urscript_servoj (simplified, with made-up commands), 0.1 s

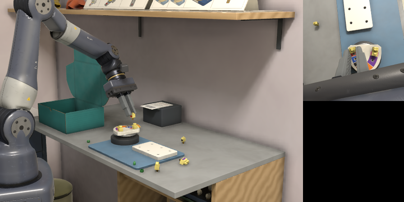R joints -30 22 95 -35 69 -76, 458 91 111, 25 -47 -85, -87 -49 2, 13. Torso joints 478. Camera 72 -1333 480, 30 93 -22, 95 -31 0
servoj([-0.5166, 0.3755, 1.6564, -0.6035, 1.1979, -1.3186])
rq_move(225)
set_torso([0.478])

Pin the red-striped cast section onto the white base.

servoj([-0.5346, 0.4192, 1.6431, -0.6012, 1.2023, -1.2394])
rq_move(234)
